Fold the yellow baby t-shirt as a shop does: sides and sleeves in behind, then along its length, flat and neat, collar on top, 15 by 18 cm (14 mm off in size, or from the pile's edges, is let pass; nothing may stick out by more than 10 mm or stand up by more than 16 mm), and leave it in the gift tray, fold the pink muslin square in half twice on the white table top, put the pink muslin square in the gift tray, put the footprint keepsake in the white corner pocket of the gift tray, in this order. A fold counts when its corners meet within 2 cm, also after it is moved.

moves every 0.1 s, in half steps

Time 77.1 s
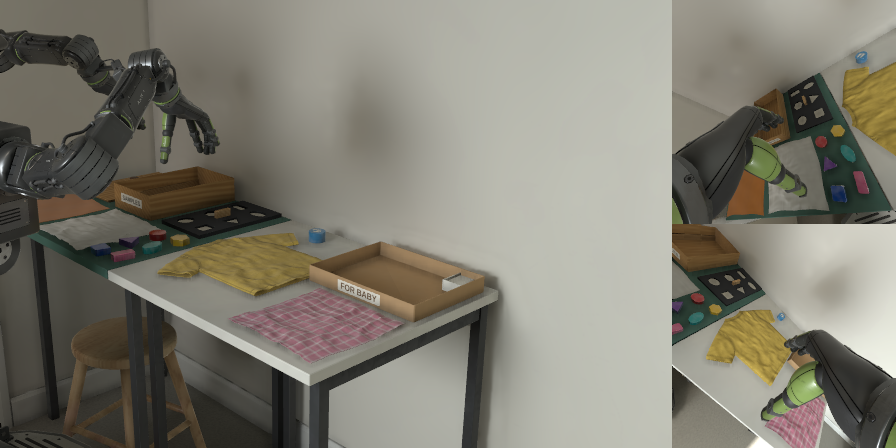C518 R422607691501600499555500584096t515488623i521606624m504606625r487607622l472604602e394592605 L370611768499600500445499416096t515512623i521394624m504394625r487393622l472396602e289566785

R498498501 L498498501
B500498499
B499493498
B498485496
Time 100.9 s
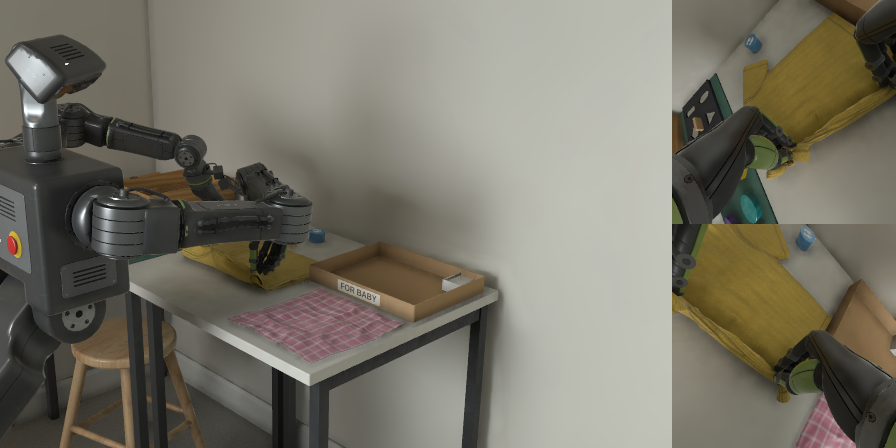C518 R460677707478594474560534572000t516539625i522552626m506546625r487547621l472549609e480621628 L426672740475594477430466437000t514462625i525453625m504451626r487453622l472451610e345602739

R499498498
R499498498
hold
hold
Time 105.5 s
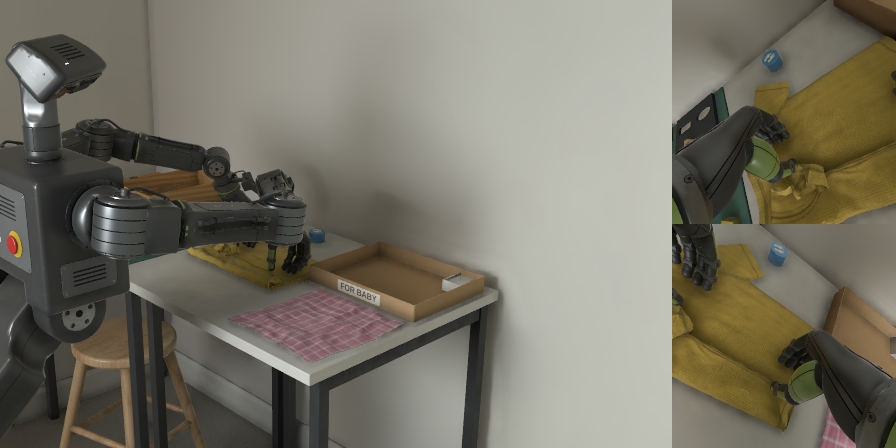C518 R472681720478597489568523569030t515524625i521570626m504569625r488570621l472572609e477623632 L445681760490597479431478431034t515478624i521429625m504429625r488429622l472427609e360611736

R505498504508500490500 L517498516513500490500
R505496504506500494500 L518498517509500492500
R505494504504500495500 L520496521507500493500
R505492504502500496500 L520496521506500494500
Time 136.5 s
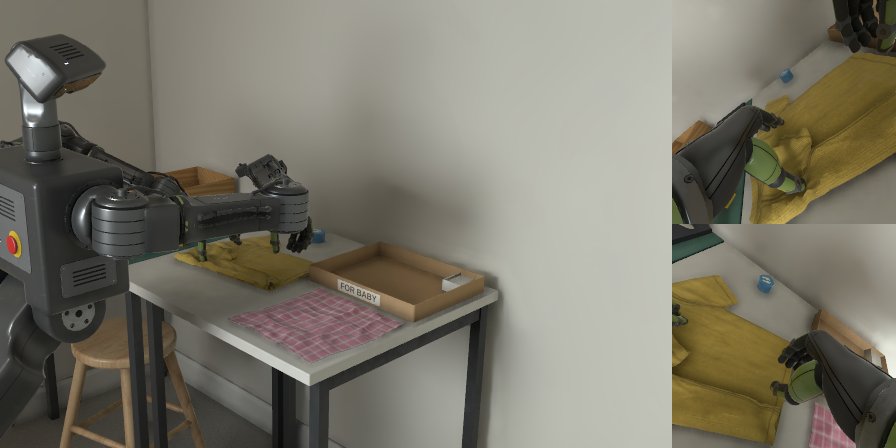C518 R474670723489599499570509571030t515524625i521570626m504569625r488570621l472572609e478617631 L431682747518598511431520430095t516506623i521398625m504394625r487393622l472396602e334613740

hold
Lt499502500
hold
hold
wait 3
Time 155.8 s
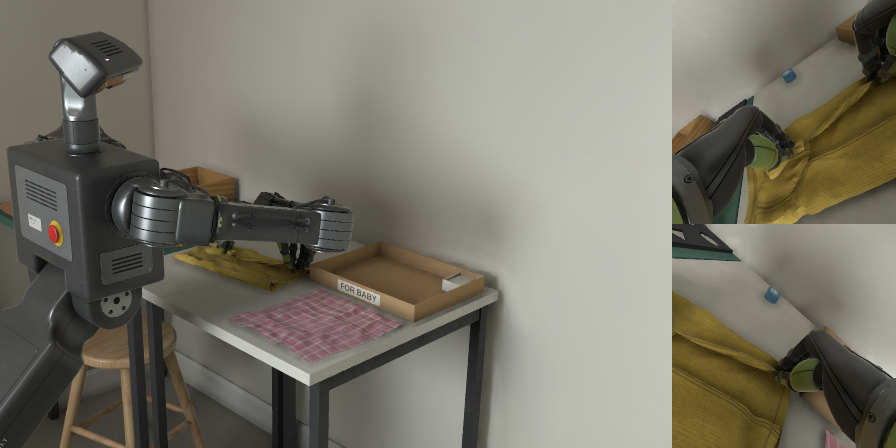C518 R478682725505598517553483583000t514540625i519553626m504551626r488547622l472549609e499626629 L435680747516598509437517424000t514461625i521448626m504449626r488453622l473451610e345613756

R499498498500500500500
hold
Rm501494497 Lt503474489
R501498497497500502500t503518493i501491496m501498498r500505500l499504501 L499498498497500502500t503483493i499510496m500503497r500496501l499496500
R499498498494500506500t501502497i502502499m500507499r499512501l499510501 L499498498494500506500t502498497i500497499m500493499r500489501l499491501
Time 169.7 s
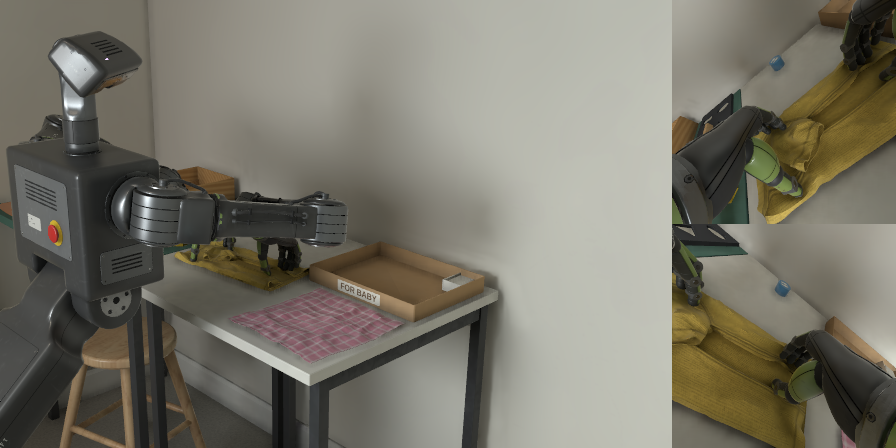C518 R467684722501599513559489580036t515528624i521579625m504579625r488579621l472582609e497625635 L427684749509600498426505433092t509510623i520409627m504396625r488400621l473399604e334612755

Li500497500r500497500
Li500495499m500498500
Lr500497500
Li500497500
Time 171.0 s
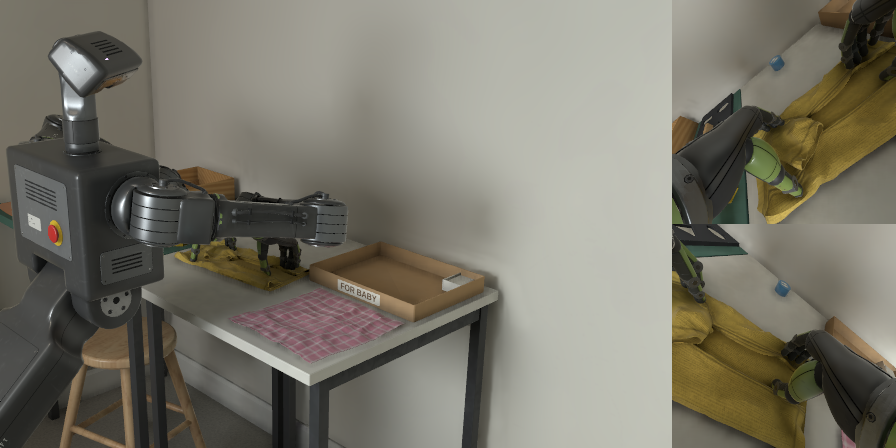C518 R467684722501599513559489580044t515528624i521586625m504586625r488587621l474584610e497625635 L427684749509600498426505433096t509510623i521397625m504393625r487394622l472396602e334612755

Rl499504499 Li500496499
hold
Rl500501500
hold
Rl500501500
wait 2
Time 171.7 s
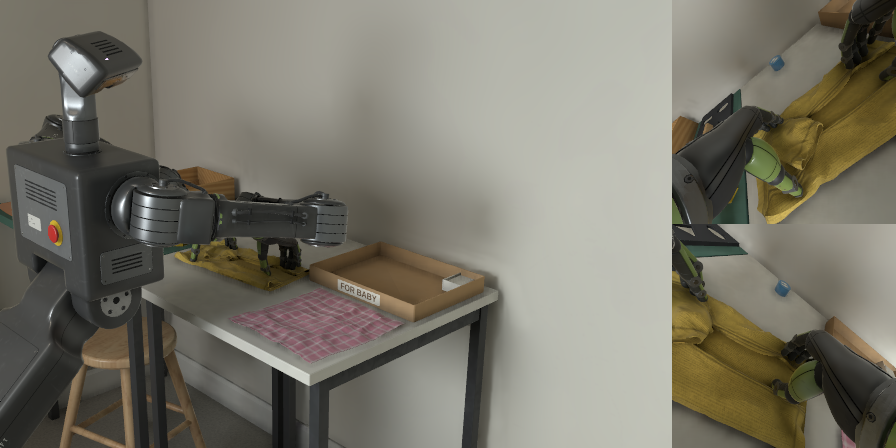C518 R467684722501599513559489580044t515528624i521586625m504586625r488587621l472589609e497625635 L427684749509600498426505433096t509510623i521395624m504393625r487394622l472396602e334612755

R499492498 L501492497
R499482498 L501484497
R499476498502500499500 L499478498
R501476497 L499478498
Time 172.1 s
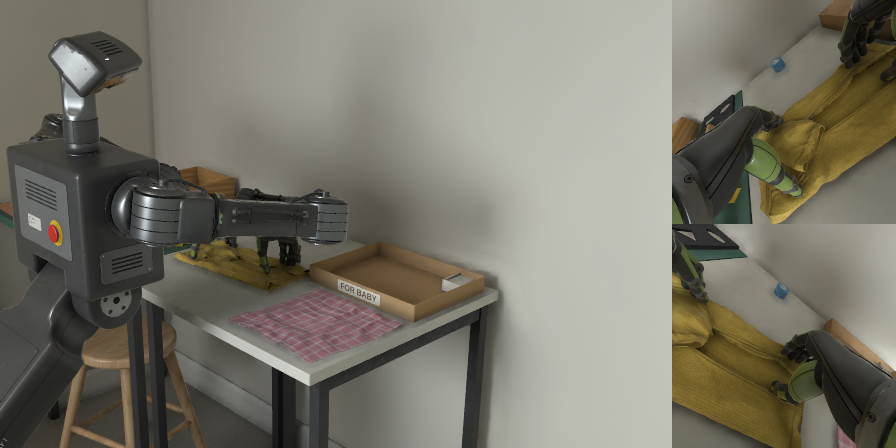C518 R467681723501599513559489580046t515525624i521586625m504586625r488587621l472589609e497624635 L427681749509600498426505433096t509510623i521395624m504393625r487393622l472396602e334611754

R501478497500498500500 L501480497
R501480497499494498500 L501480497
R503480498499484498500 L502482499
R505480497499476498500e511474484 L502484499
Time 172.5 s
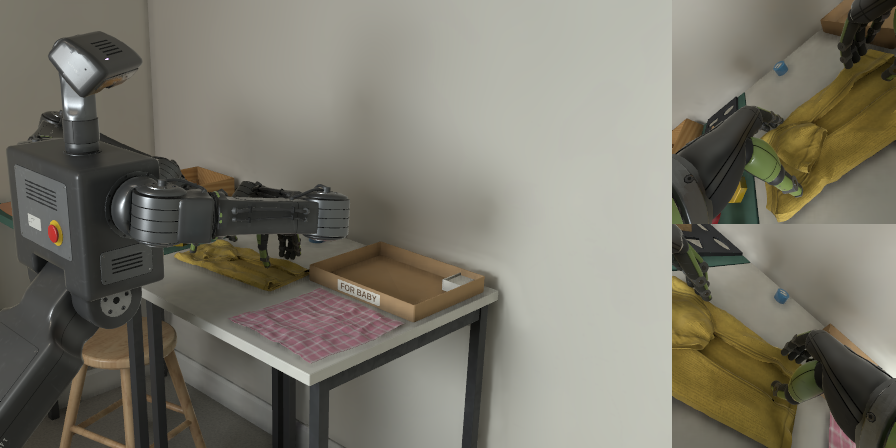C518 R467677722501599512554489583046t515525624i521586625m504586625r488587621l472589609e498621633 L427678749509600498426505433096t509510623i521395624m504393625r487393622l472396602e333610754

R503488498500482500500e507484489
R501494497 L500496496500498500500
hold
L501498497
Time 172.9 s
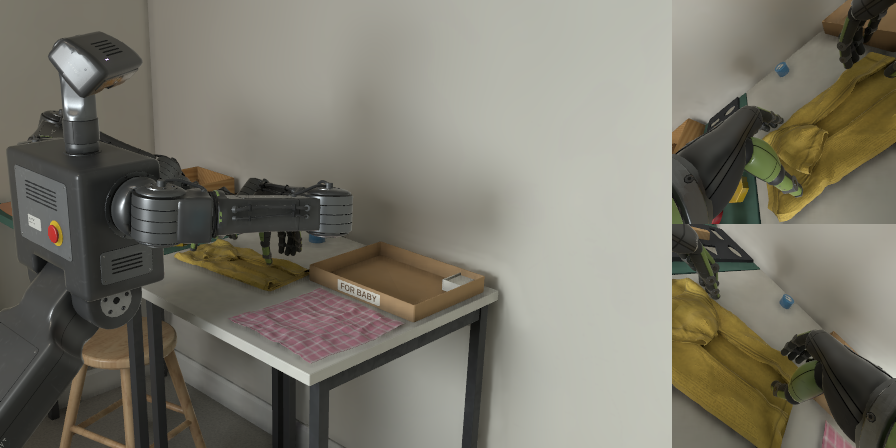C518 R468676722500599512548489587046t515525624i521586625m504586625r488587621l472589609e499619632 L427677749509600498427505432096t509510623i521395624m504393625r487393622l472396602e333609754

R501498497500498500500t500496500i500494500m500494501r500494500l500495500 L501496497t506492501i500508501m500507500r500506500l500505503
R505492497499486498500i500488500m500488501r500488500l500489500 L503490498t506486501i500515501m500513500r500512500l500509505
R511484495498474497500i500488500m500488500r500488500l500489500 L507486496t505487501i500514500m500513500r500512500l500509505
R516482495496468498500t500502500i500501500m500501500r500496500l500496500 L511484495500498500500t501489500i500511500m500513500r500512500l500509504
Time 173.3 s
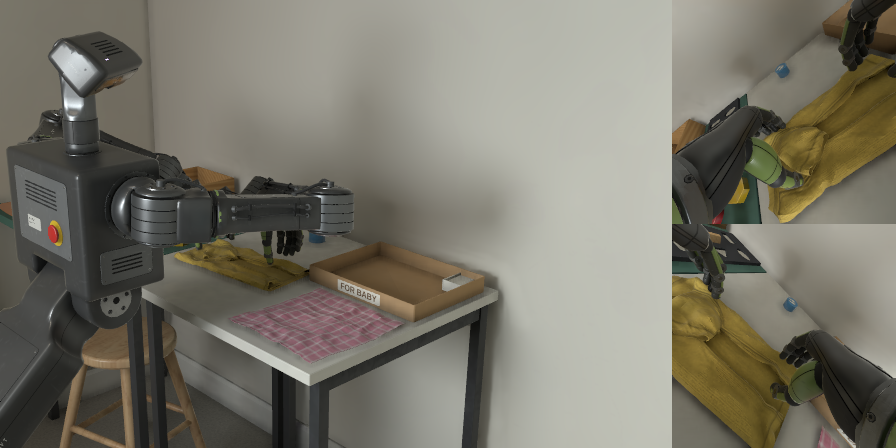C518 R469674722500599511538490592040t515521624i521576625m504576626r488576622l473579609e500617629 L428675749509600498427505432076t515498624i521409625m504405625r488404622l472404607e334609754

R518482496496468498500t501510498i500499499m500502499r500499500l500498500 L513484494500496500500t500488500i500512500m500512500r500512500l500511503
R521484496497468499500t500502500i500497500m500498500r500498500l500497500 L514484496t500487500i500512500m500512500r500512500l500512501
R520484495497466499500t501507498i500491499m500493499e507474481 L516486495500498500500t500488500i500512500m500512500r500512500l500512500e518486503
R520484495498466497500t500494501i500497501m500496501e505474485 L516488495t500490500i500512500m500512500r500512500l500510499e514490503
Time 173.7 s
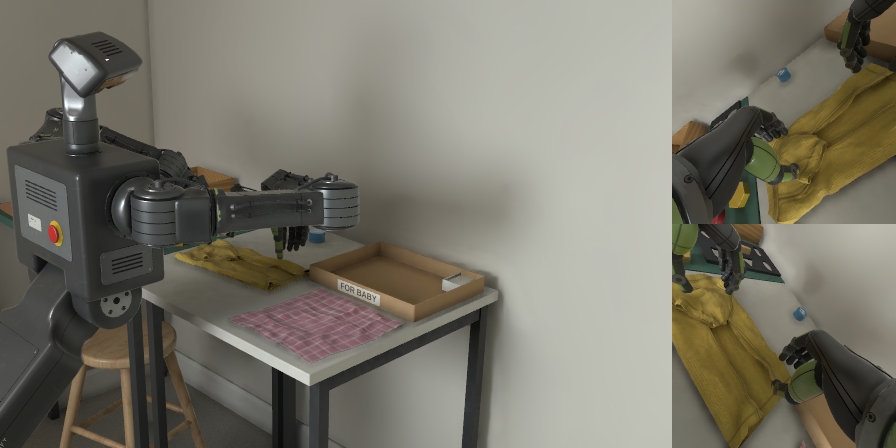C518 R473672721499600507514493599032t515527624i521573625m504575625r488574622l472575609e502613625 L431673748509600498428505431047t515483624i521423625m504420625r488419622l473420609e337607755

R521484496498466497500m500498500e506484487 L516490492500496500500t500491500i500512500m500512500r500512500l500511500e523492502
R517488497497466499500 L516490492t500491500i500505500m500510500r500511500l500505500
R517490497499466498500 L516492492502498499500t500497500i500504500m500505500r500505500l500505500
R514494496498468497500 L515498491500498500500t500497500m500503500r500503500l500504500
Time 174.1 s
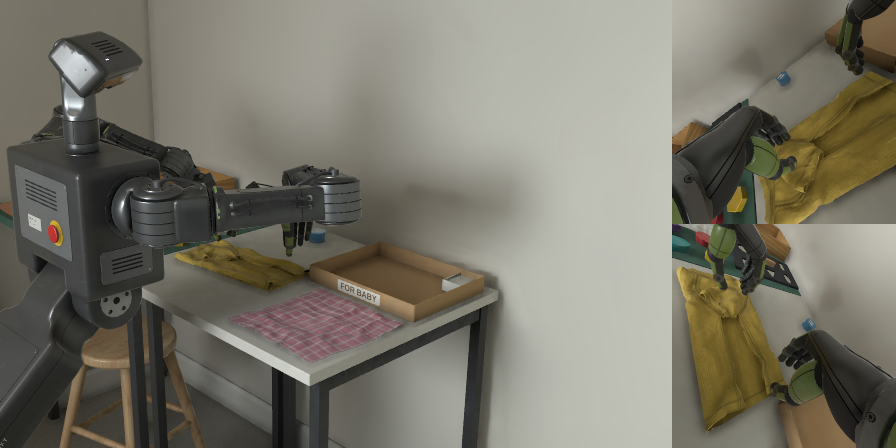C518 R477669721499600504489496599036t515522625i521573626m504573625r488573622l472575610e503610623 L435671747509600499430505429025t515474625i521433625m504433625r488433622l472429609e342606755

R511494498498468497500 L517498489502496499500t501496499i500504499
R508494497499466498500e500508507 L516498488502496499500t500499500i500501500m500500501
R508494497500468500500e498508508 L516498488502496499500t500499500m500501500
R508494497500468500500 L518498487502496499500
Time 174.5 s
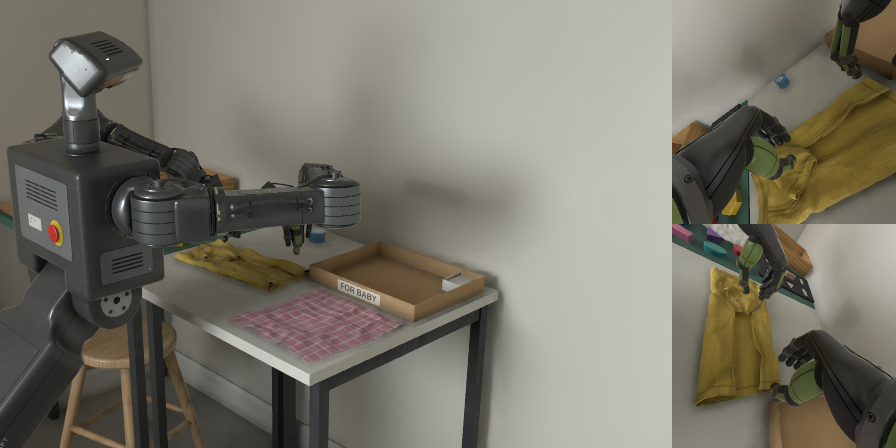C518 R480668721499600502465497594036t515522625i521573626m504573625r488573622l472575610e503612624 L438671745510600500432506427022t515472624i521435625m504434626r488434622l472432609e347606756

R506496499500468500500 L518500484
R506496499501468497500 L520500483502498499500
R506496499501470497500 L518502484502496499500
R505496497499472498500 L518502484
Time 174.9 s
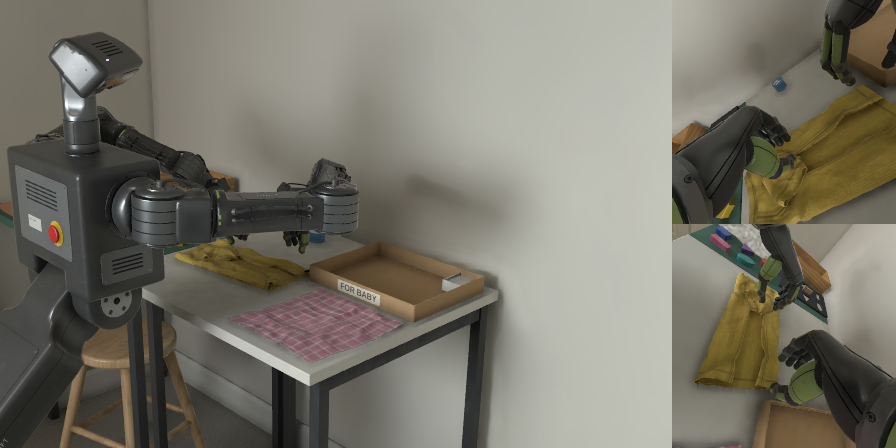C518 R481668721499600502447498585036t515522625i521573626m504573625r488573622l472575610e501616627 L442672742510599501433507426021t515471624i521435626m504435625r488434622l472432609e354607756

R505496497499472498500 L520502483500496500500
R504498500500472500500 L520502483502496499500
R504498500500472500500 L519504481
R502498499499474498500 L517504482502498499500e528500497
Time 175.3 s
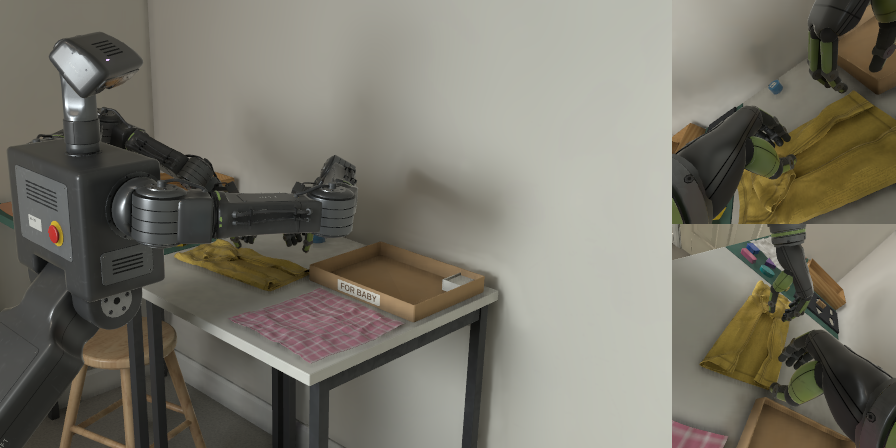C518 R483667721499600501428499569036t515522625i521573626m504573625r488573622l472575610e499618631 L447673738510599502435508424021t515471624i521435626m504435625r488434622l472432609e360608755

R502498499499478498500 L517504485e526498496
R502498499500486500500e492496514 L510502489499498498500
R499498498
hold
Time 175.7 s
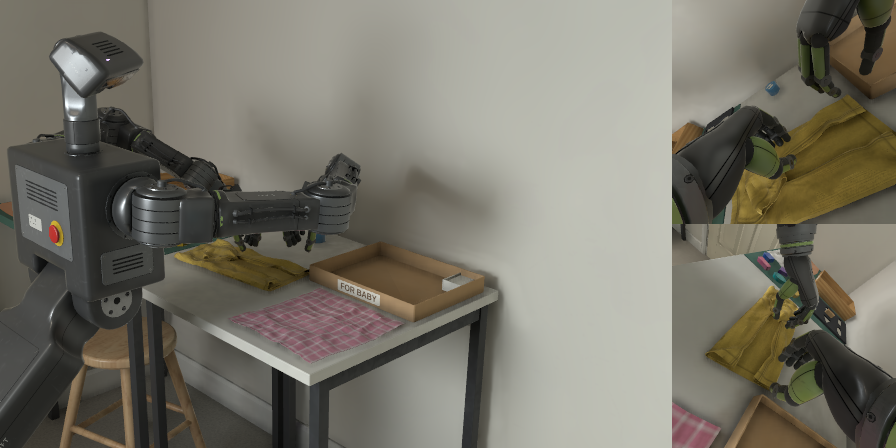C518 R483667721499600500421499561036t515522625i521573626m504573625r488573622l472575610e498618634 L450673736511599502436509423021t515471624i521435626m504435625r488434622l472432609e364607754

L499500498
hold
hold
hold
L504500495502500499500
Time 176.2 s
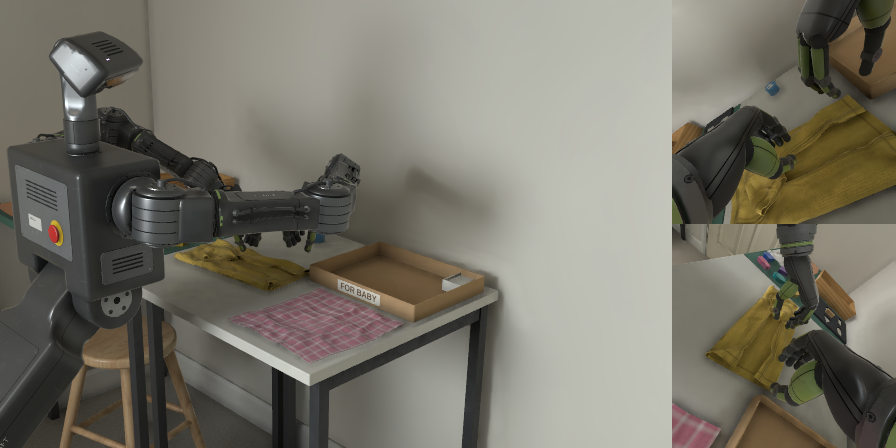C518 R483668721500600500421500561036t515522625i521573626m504573625r488573622l472575610e498618634 L450674736511599502436509423021t515471624i521435626m504435625r488434622l472432609e364607754

L511502491503500498500
L518506487503498498500
L519510486503498498500
L518514487505498497500
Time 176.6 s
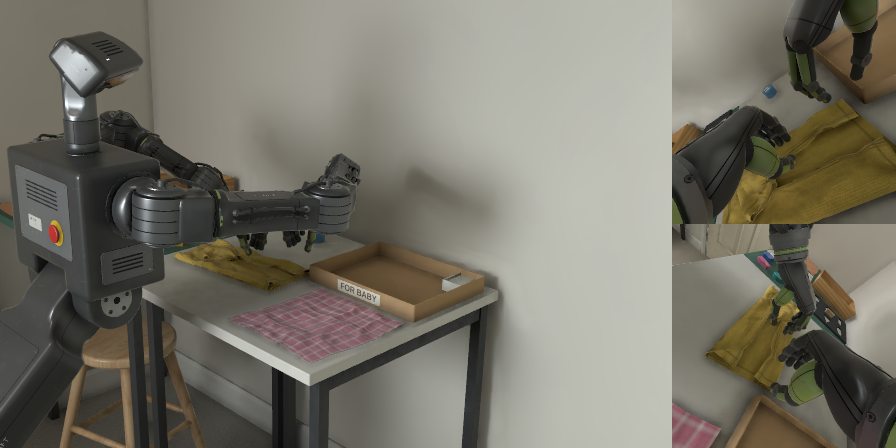C518 R483668721500600500421500561036t515522625i521573626m504573625r488573622l472575610e498618634 L454676734513599504437512423021t515471624i521435626m504435625r488434622l472432609e369609753

L514516489505498497500
L509516492
L504518495503500498500
L499520498
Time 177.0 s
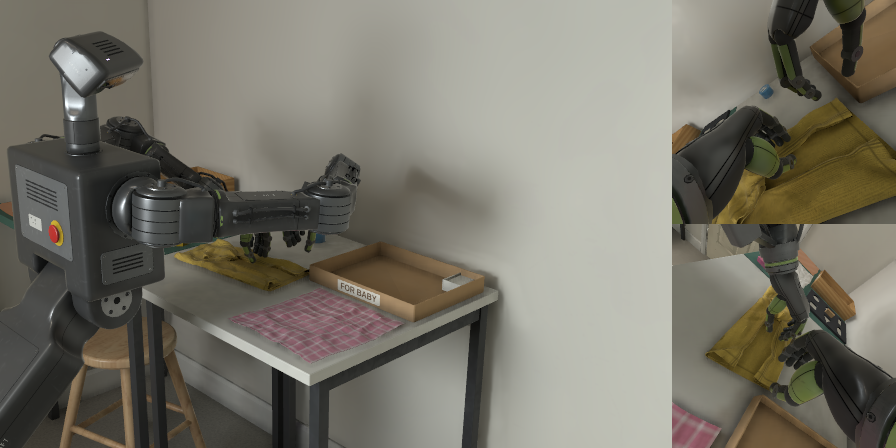C518 R483668721500600500421500561036t515522625i521573626m504573625r488573622l472575610e498618634 L456680733514599507438515423021t515471624i521435626m504435625r488434622l472432609e373612752

L499520498
L499520498
L499514498
L499506498
